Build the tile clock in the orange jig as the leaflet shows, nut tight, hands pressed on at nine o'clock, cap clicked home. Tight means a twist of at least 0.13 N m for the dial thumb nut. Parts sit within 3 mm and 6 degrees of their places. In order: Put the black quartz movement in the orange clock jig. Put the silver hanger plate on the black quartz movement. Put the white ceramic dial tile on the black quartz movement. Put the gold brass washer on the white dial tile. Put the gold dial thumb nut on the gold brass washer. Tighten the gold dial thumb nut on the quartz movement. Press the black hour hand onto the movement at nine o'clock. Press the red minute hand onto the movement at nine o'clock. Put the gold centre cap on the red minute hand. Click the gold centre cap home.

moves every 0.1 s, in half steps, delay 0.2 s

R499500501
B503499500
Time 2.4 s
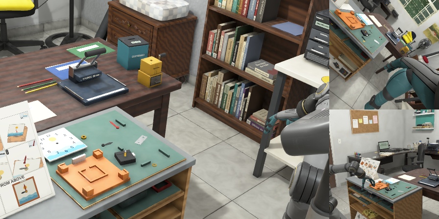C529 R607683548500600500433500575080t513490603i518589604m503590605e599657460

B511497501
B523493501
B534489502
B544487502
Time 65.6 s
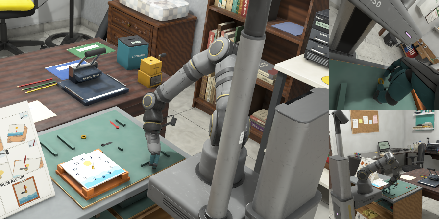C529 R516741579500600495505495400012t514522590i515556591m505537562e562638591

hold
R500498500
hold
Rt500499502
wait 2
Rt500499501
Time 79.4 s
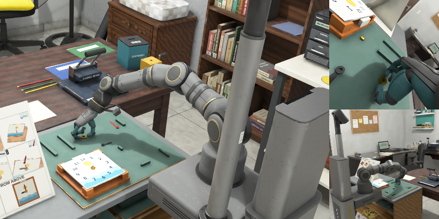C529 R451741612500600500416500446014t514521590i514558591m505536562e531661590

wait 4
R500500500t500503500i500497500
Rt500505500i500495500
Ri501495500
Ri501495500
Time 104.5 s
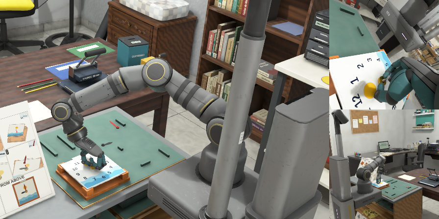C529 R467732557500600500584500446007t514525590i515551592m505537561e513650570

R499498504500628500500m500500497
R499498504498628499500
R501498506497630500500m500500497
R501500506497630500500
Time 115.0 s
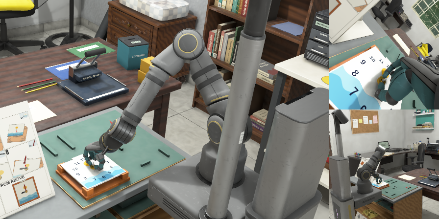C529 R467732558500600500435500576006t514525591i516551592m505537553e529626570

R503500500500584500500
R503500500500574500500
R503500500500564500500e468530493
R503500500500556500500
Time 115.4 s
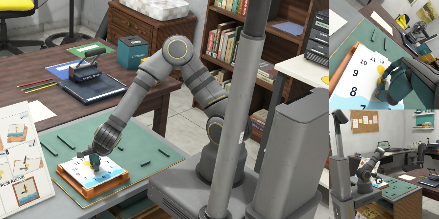C529 R467732558500600500477500597006t513526591i516551592m505537553e522631567

R503500500500552500500
R503500500500550500500
R503500500500546500500
R503500500500534500500t505516491
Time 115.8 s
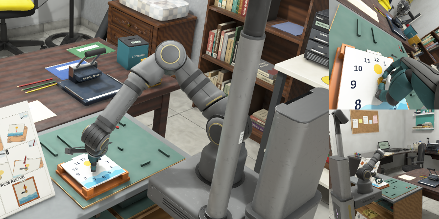C529 R467732557500600500507500600006t512526591i516551592m505537553e518635566

hold
hold
hold
hold
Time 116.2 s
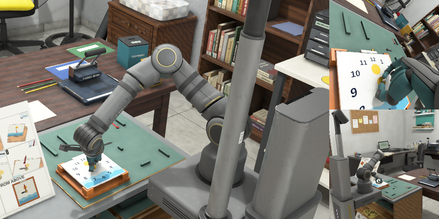C529 R467732557500600500521500598006t513526591i516551592m505537553e516637565

R502500501500512500500
R502500501502522501500
R500500500502530501500
R500500500499534502500
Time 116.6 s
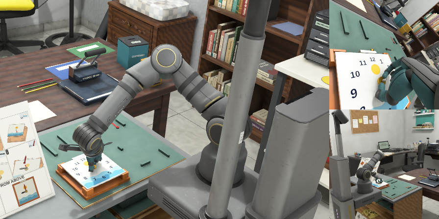C529 R468732557500600500526500596006t513525591i516551592m505537553e516637565

R500500500499536502500
R502500501500534500500
R502500501500526500500
hold
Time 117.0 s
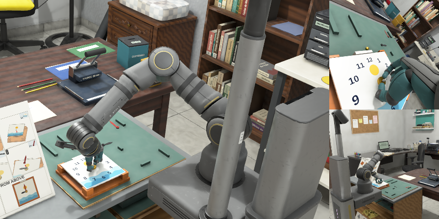C529 R467732557500600500543500590006t512525591i516551592m505537553e514640565

hold
hold
hold
R502500501500512500500
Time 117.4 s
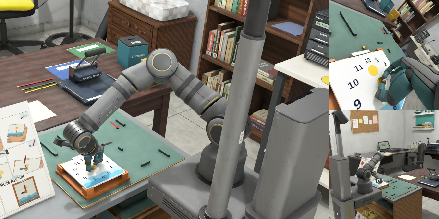C529 R467732557500600500549500587006t512525591i516551592m505537553e513641564

R502500501500522500500t506517491
R500500500500532500500
R500500500500532500500
R500500500500526500500
hold
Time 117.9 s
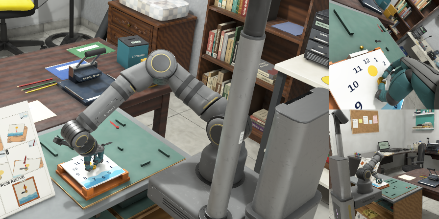C529 R467732557500600500558500581006t512525591i516551592m505537553e512642564

hold
hold
hold
R502498501t504509496i501491495
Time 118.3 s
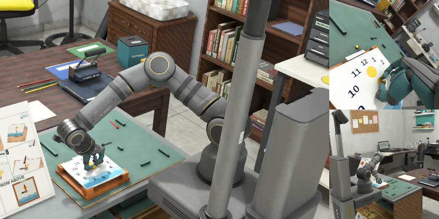C529 R467732557500600500565500576006t512525591i516551592m505537553e512643564

Rt500499500i500499500
Ri500501500
Rt500498500i500502500
Rt500497500i500503500
Rt500497500i500503500
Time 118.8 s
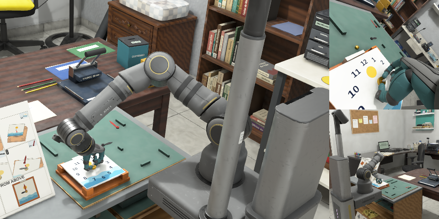C529 R467732557500600500565500576007t512524591i516551592m505537553e512643564

Rt501496500i499506500m500499504
Rt501498500i498505499m500499506
Rt501499500m500500507
Rt501500500m500500505
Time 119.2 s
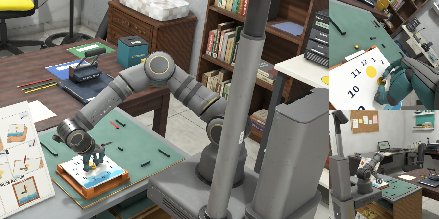C529 R467732557500600500565500576012t512521590i516555592m505537554e512643564

Rt501500500m500500504
R502496501
R502486501
R502470501497500500500
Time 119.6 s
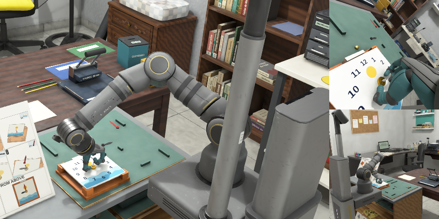C529 R467732557500600500565500576015t514520591i514559591m505536562e512643564

R501460506497492500500
R502460514499476502500e524470511
R504468528500456500500
R504480541500438500500
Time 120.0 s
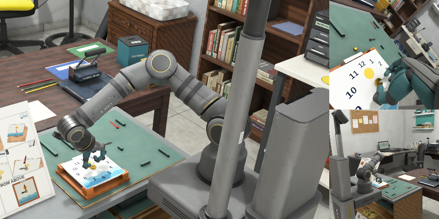C529 R467728557500600499564501577015t514520591i514559591m505536562e514640565

R504490551500424500500
R505496554500416500500
R505498556500414500500
R505498556500412500500
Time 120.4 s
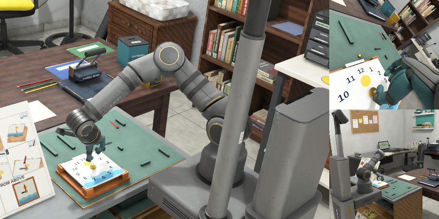C529 R468725563499600499535501594015t514520591i514559591m505536562e521633568

R505500556502412501500
R506500555502412501500e572464524
R506500555500412500500
R506500555500412500500
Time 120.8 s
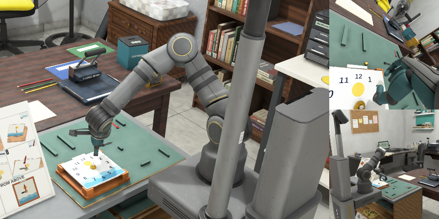C529 R468724572499600499488501599015t514520591i514559591m505536562e531627571

R506500555500412500500
R506500555500412500500
R505498556502412501500
R505500556500412500500e556496519
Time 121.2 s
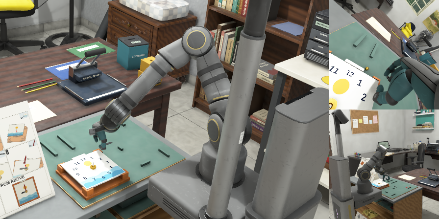C529 R469725580500600499448501586015t514520591i514559591m505536562e540623574

R506500555500412500500e540498513
R506504555500412500500e504490491
R503502555500412503500e467486470
R501504556500412503500e451498475
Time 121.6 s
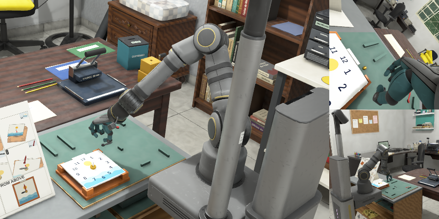C529 R470725589501600499412501547015t514520591i514559591m505536562e549622576

R500508553500412503500e453520499
R504520548499412502500e461542525
R508534539498412499500
R508544529498412499500
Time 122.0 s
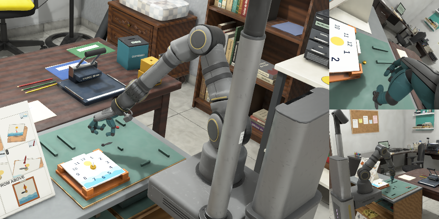C529 R469726598499600500400499501015t514520591i514559591m505536562e541623575

R506548519500418500500
R504548511500430500500
R504540505500450500500
R503526502500470500500
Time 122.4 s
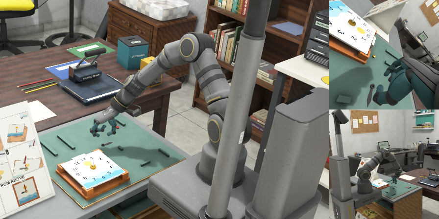C529 R470733603499600499411499455015t514520591i514559591m505536562e536634582

hold
hold
hold
hold
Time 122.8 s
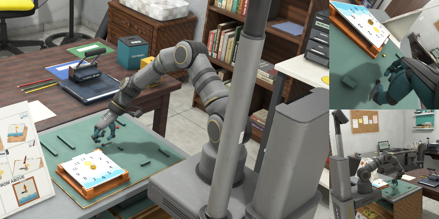C529 R471737603500600499420499440015t514520591i514559591m505536562e535638584

Rt500503500i500497500
R497502500501498498500t501505500i501495500
R496506499501494498500
R494508498i500497500
R497510498500494500500t500499499
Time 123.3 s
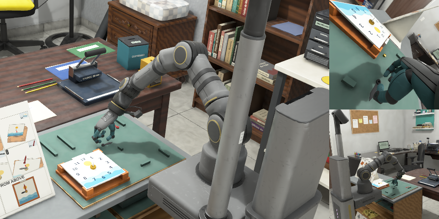C529 R470737603500600500420500439009t514524591i515554591m505536562e534639584

R498512499t500505497i501494497m500500498
R500512500t500501500i500499500m499500500
R500512500t500503499i500496499m500500499
R500512500t500499502i499503502m500500501
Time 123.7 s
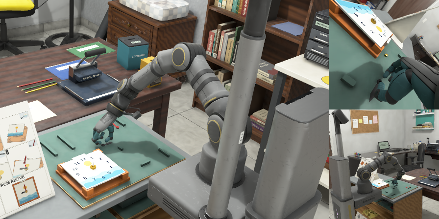C529 R470739603500600500422500437004t515527589i515551590m505536561e533640584

R500512500t500499501
R502510501
R502508501i500501500
hold
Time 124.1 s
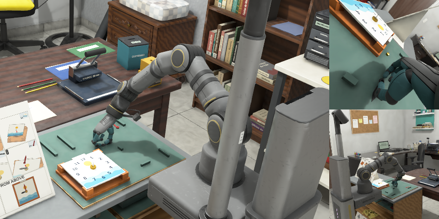C529 R470741603500600500422500437006t515526590i515553592m505536562e533642585

R500498500
Rt500499501
hold
Rt500499501
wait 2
R502500501t500504500i500495500
R503500500
Rt500504500i501495500
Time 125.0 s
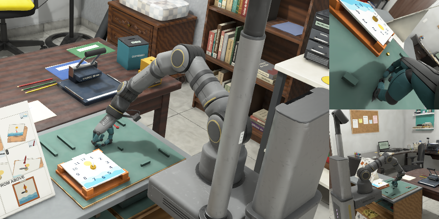C529 R470741603500600500422500437006t515526591i515553592m505536562e533642585

Rt500498500i500499500
Rt500500499i500498499
Rt501502498i501497498m500500497
hold
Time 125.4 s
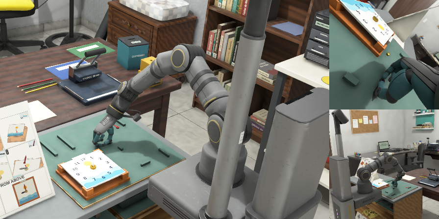C529 R470741602500600500422500437002t514528590i515549592m505536562e533642585

R500502500t501504499i501496499m500500497
Rt500503499i500497499m500500497
hold
R500500500m500500497
hold
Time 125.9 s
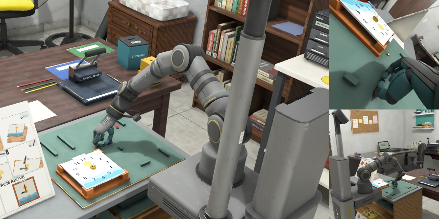C529 R470741602500600500422500437001t515528590i516549592m505536558e533642585

Rm500501498
R502502501i501496498
hold
hold
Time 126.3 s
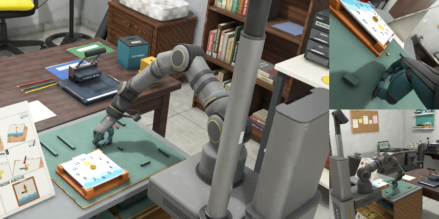C529 R470741602500600500422500437002t515528590i515549592m505537555e533642585

R500500500
hold
hold
hold
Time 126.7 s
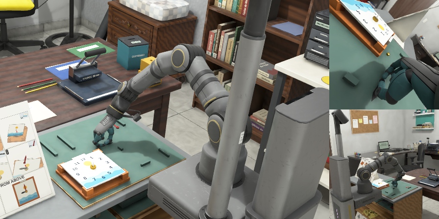C529 R470741603500600500422500437002t515528590i516549591m505537555e533642585

R500492500
R500484500
R500476500501506498500
R501470498501516498500
R501464496500534500500i500498499
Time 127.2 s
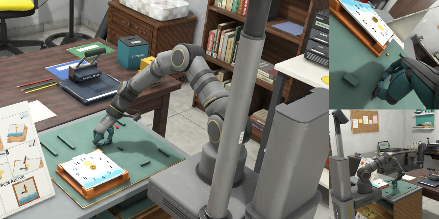C529 R470740602500600500422500437002t515528590i516548591m505537555e534640584

R500458493500554500500t501502499m500500501
R501454488500570500500
R500452483500580500500m500500502
R501454476500586500500
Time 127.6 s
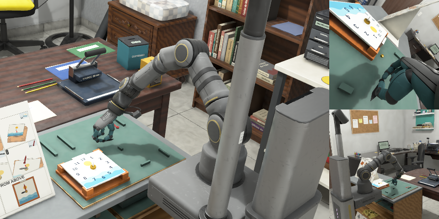C529 R470734602500600500411501454002t515528590i515548591m505537555e537632581

R499458469499588502500t500503499
R501466463500588500500i501497499
R503474457500588500500t500504499m500500499
R503480452501588498500m500500498
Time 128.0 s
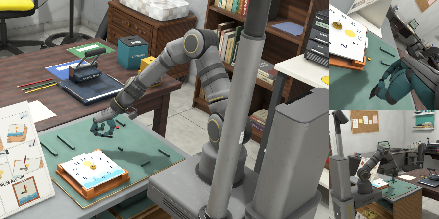C529 R469727598500600500400500498002t515528590i515548591m505537557e542622574

R503484450501588498500i500496498e534502518
R501488448501588498500e506506509
R499490449502588501500
R500494447502588501500
